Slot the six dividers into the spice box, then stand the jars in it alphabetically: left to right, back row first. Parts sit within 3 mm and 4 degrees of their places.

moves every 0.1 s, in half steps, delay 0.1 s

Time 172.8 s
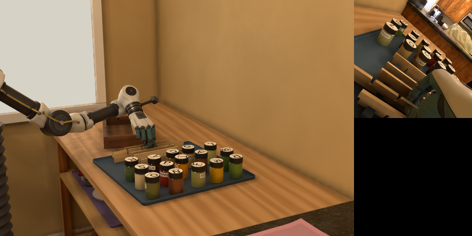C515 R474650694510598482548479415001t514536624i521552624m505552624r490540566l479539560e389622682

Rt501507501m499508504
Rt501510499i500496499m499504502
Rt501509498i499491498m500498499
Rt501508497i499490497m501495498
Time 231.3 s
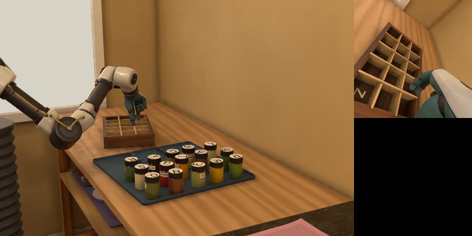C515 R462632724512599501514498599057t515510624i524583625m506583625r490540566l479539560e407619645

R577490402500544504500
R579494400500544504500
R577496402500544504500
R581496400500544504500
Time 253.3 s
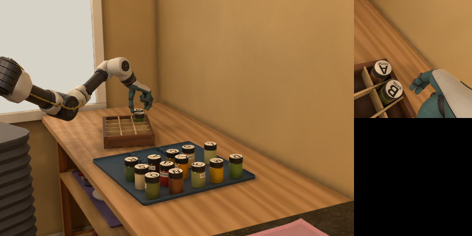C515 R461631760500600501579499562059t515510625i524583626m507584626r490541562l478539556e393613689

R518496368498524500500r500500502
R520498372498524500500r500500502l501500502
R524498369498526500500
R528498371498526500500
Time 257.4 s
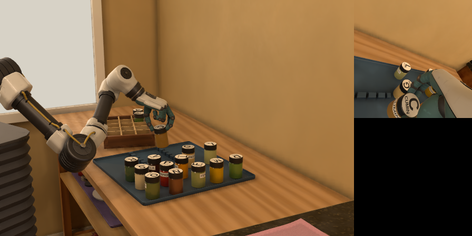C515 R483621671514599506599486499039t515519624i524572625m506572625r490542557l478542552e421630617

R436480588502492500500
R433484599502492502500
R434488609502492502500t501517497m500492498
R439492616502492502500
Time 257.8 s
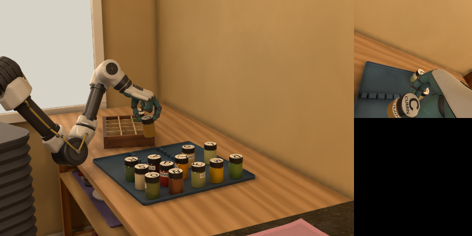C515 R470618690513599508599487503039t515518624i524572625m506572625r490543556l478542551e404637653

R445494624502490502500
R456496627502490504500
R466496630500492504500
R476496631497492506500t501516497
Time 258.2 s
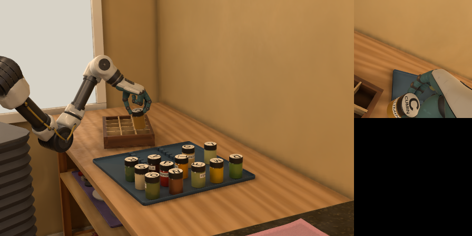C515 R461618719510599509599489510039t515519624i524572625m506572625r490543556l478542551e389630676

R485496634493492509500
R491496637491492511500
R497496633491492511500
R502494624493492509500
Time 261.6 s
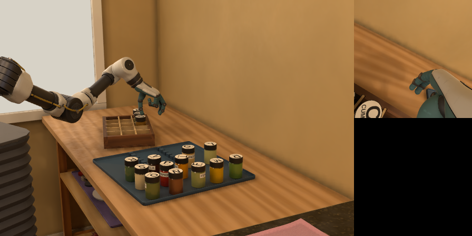C515 R478631745499600504599500513058t515510625i523584625m506583625r490541563l478539556e403612685

R589496397506514499500r500500502l501500502
R588494395506514499500l501500502
R584496394506514499500r500499501
R582496394506514499500r500499501l500500502
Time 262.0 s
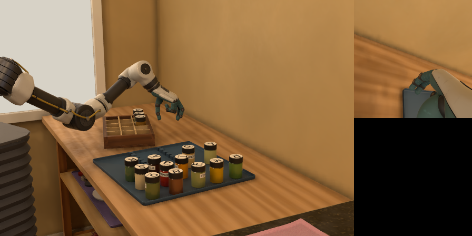C515 R496631725500600509600500503058t515510625i523584625m506583625r490541565l479539558e416616672

R582496390508514499500l500500501
R580496388508514499500
R576496388506514499500
R574494387506514499500
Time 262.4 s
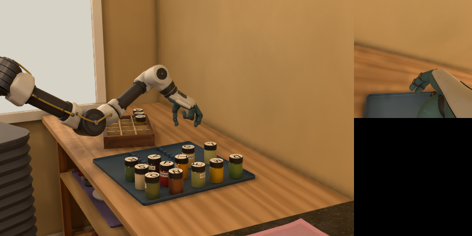C515 R513631703501599514600500493058t515510625i523584625m506583625r490540566l479539560e427615656

R569496383506514499500
R567496383506514497500
R567496379506514497500
R565496379506514497500
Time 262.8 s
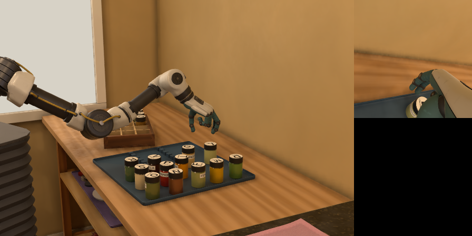C515 R528631680503598518599500483058t515510625i523584625m506583625r490540566l479539560e435612640

R563494377508514497500
R561496378508514497500
R557496382506514497500
R553498386506514497500
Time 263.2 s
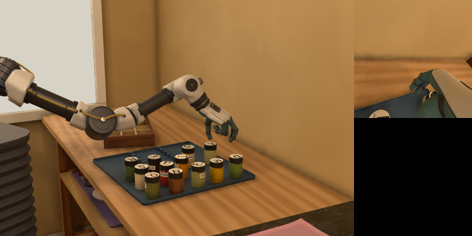C515 R542631655506597522597500474058t515510625i523584625m506583625r490540566l479539560e440605627

R540506414504512498500
R524516439502508498500
R509514473502504498500
hold
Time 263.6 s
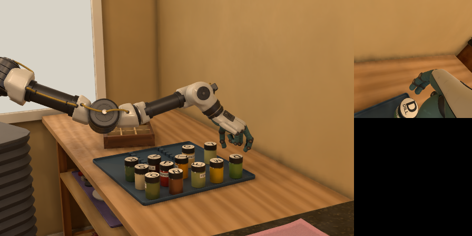C515 R550633639508597525595500468058t515510625i523584625m506583625r490540566l479539560e442600624

hold
hold
hold
hold
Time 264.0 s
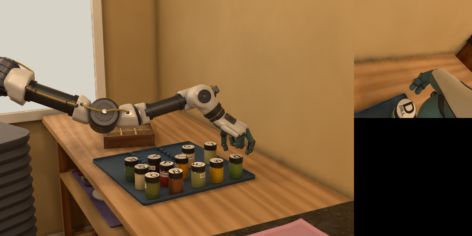C515 R550634639509596525594500467058t515510625i523584625m506583625r490540566l479539560e442600624

R494496501
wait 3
R492518501t500512500i500488500m500488500
R492538501t500508499i500496500m500496499r500500499l500500499
R492540501t500503500i500497500m500497500r500501500l501500500
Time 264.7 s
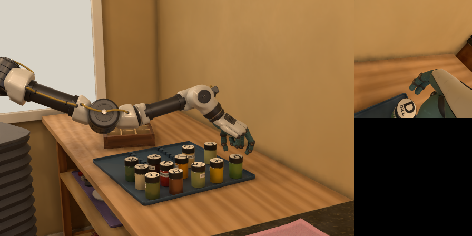C515 R550637639509596525594500467046t515516625i524577626m506577626r490540566l479539560e441602624

R496520498t500503500i500495500m500496500r500501500
Rt500506499i500495499m500496499
Rt501520496i499490498m500490497r500500497l500500498
R494496501t503532490i498485496m499486495
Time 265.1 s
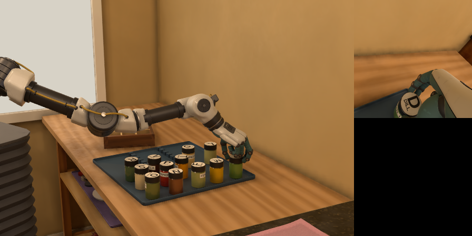C515 R550641639509596525594500467041t515519624i524575625m506575625r490541566l479539559e441603624

Rt503533489i498484496m499484495r500500497l500500497
Rt503534489i499482496m499483495r500500497l501500497
R496490500i499482496r500500497
R494470501t503531490i499483496m500484495r500500497l501501498
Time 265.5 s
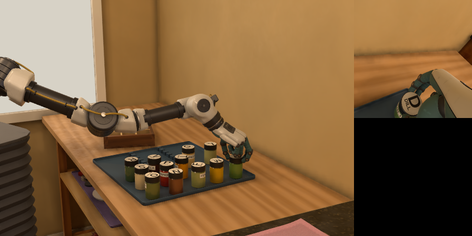C515 R550641639509596525594500467038t515521624i524574625m506574625r490540561l479539555e441603624

R491444507t502524494i498488498m500488497r500500497l500500498
R479418528t501517496i499492499m500492498l500500498
R463408556t501514497i499493499m500493498r500501497l500500498
R446418586m500492498l500501498
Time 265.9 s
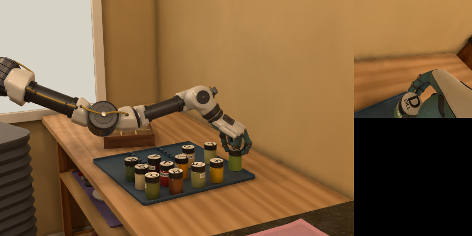C515 R547630643509596525594500467039t515520624i524574625m506575625r490540559l479539553e441603624

R436438605t501515497i499491499
R431458617t502519496i499490498m500490497r499501499l500501499
R429470619t502522495i499489498m500489497
R425480618500498502500r499501499l500501500
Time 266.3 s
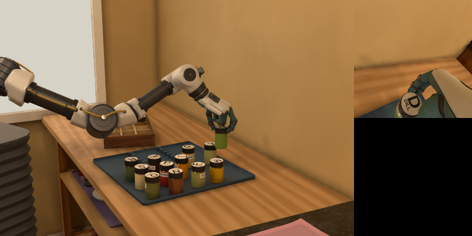C515 R535620664509596525594499467039t515520624i524574625m506575625r490542557l479541551e438608634

R423488616r500501499
R419492616t502521495l500501500
R416494614
R414494611
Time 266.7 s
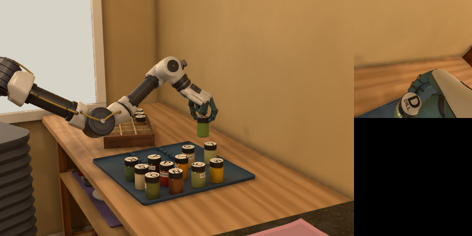C515 R518618690509597525595500467039t515520624i524574625m507574625r490543556l478542551e430613651

R412496611
R410496607
R406496605500498500500t502520496
R403496602
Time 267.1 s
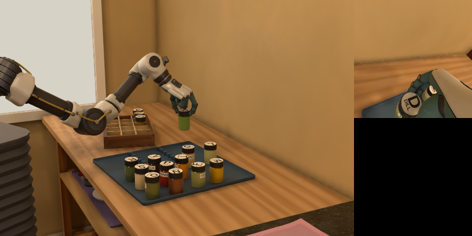C515 R500618712509597525595500468039t515520624i524574625m507574625r490543556l478542551e418616668

R401496600
R401498596
R399496596t502520496i498491498m500491498
R398496594
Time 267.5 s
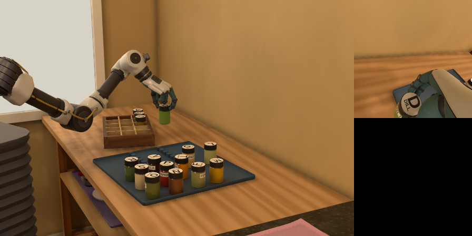C515 R483618730509597525595500468039t515520624i524574625m507574625r490543556l478542551e403615683

R402496588
R418502572t503518496
R439504554
R466504527t502518496
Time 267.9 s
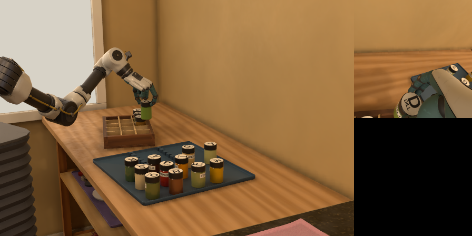C515 R465619747509597524595500468039t516520624i523574625m507574625r490543556l478542551e390612692

hold
hold
hold
hold
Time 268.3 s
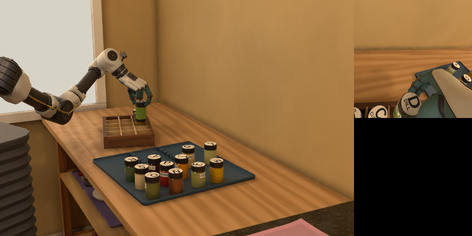C515 R463619749508597525595500468039t516520624i523574625m507574625r490543556l478542551e389612692

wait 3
R500496498
hold
hold
Rt500518496
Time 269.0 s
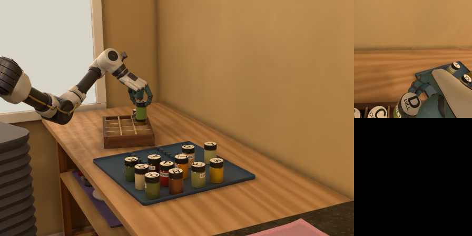C515 R463619749508597525595500468039t516520624i523574625m507574625r490543556l478542551e389612692

hold
R496512498
R496540496
R496568496
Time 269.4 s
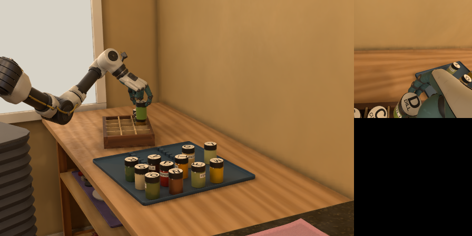C515 R463621749508597525595500468039t515520624i523574625m507574625r490543556l478542551e388614691

R498580496
R498574498
R498554498
R498530500
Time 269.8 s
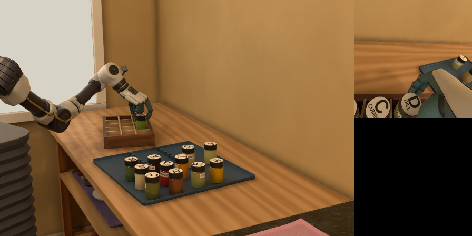C515 R463637748508597525595500468039t515520624i523574625m507574625r490543556l478542551e386620687

hold
hold
hold
R496500498500498500500t501514497i500493499m499493498
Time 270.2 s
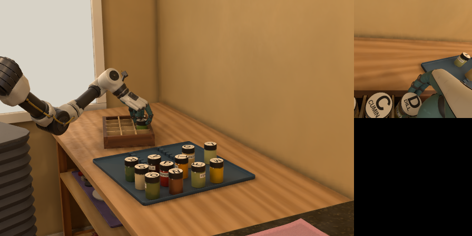C515 R463639748509596525595500468039t515520624i523574625m507574625r490543556l478542551e386621687

Rt500505500i500498500m500498500
R496498500500498500500t500499500i500501500m500501500
R496494500t500497500i499503500m500503500
R498474496t500495500i499505500m500505500
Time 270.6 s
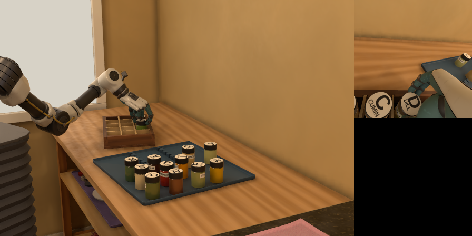C515 R463639748508597525595500469043t515518625i523576625m506576625r490543556l478542551e386621686

R501452488t500491500i500510500m500509500r500500503l501498502
R508448459500500500500t500493500i501506500m500506500r500499504l500499503
R515462424498502500500t500496500r500498507l501498505
R524480391r500499504l500499503
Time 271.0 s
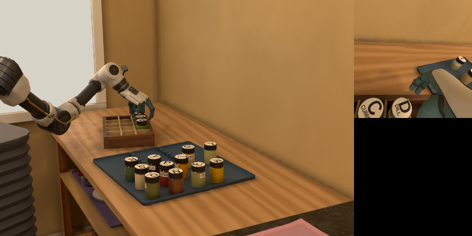C515 R465632741508597525595500469058t515510625i524583625m506584625r490541560l478540554e388622685

R530490377498504500500r500501503l501498503
R534496368496504500500t500501500r500500502l501499503
R534496368496506500500r500500502
R536498368496506502500
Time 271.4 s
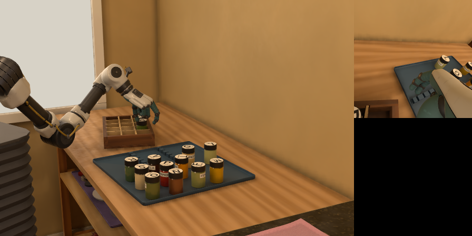C515 R472631715509597523594500466058t515510625i524583625m506584625r490541564l479539558e395632670

R540496370496508502500r500499502l500500501
R544496371494508503500
R546496373494510503500
R548496373492512503500
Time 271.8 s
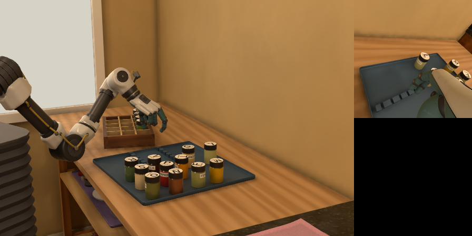C515 R481631689508598520592500461058t515510625i524583625m506584625r490540566l479538559e409636647

R552494374492514503500
R555494378492514503500
R559494378490516503500
R561494380490518505500
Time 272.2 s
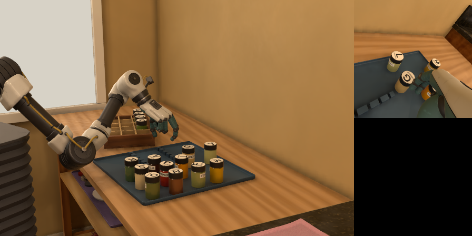C515 R492631663507599513588500452058t515510625i524583625m506584625r490540566l479538559e423628617

R563494381490520505500
R567494383490520505500
R569496383490522505500
R570496387491522507500
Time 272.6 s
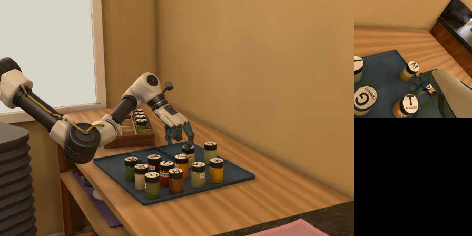C515 R506631639505600506580500440058t515510625i524583625m506584625r490540566l479538559e431609594

R564498395491520507500
R551506419492516505500
R533516447494512503500
R516514474496508502500
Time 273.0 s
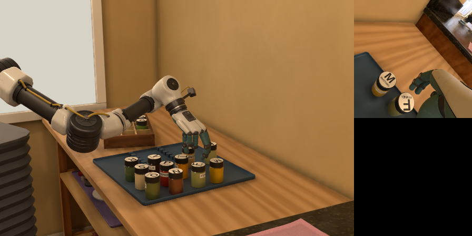C515 R517633622500600501573500431058t515510625i524583625m506584625r490540566l479538559e433603592

R503504492
hold
hold
hold
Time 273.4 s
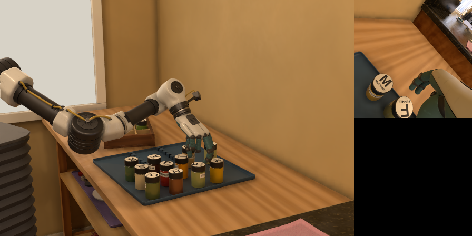C515 R518634621500600500571500430058t515510625i524583625m506584625r490540566l479538559e433605594

R496520500t500511500i500488500m500488500
R496542502t500508500i500496500m500496500r500500499l500501500
R496542500t500503500i500497500m500497500r499500500
R498520500t500504500i500496500m500495500r500500501
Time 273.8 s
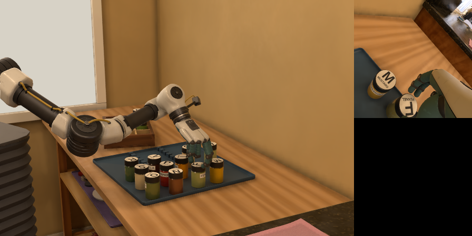C515 R518640621500600500571500430045t515517625i524578626m506578626r490540566l479539559e432608595

R496504500m500495500r500500501
Rm500495500
Rt501512498i499495499m500495498r500500498
Rt502524494i498489497m499489496r500500497l500500497
Rt502528492i498487497m499487495r500500497l501500497
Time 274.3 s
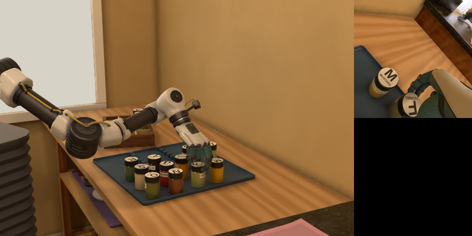C515 R517641621500600500571500430039t515520625i524573625m506574625r490540565l479539558e431609595

R498492498t502524493i499488497m500488496r500500497
R498472498t501522494i499489498m500489497r500500497l501501498
R498446500t501520495i499490498m500490497r500500497l500500498
R495420513500498498500t501519495i499491498r500500497l500500498
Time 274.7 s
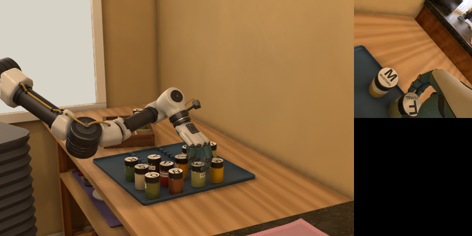C515 R518639621500600500571500430038t515520624i524573625m506574625r490540562l479540555e432607595

R495408529500496498500t501518496m500491497r500500497l500500498
R492418561500494500500t501517497i499492499m500492498l500501498
R489436593500494500500r500501498l500501498
R485456620500494500500r500501498l500501498
